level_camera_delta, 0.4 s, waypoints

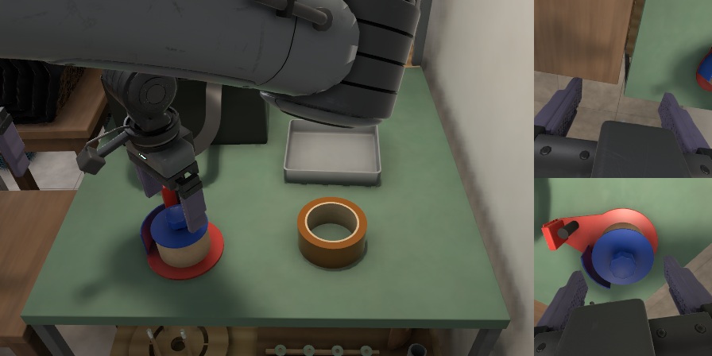R -166 512 502, 0 100 0, 71 0 -70, 94. L -414 426 507, 0 100 0, 100 0 -4, 94. Camera 1397, -4 68 73, 100 6 0

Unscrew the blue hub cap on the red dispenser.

R500534499500500500452
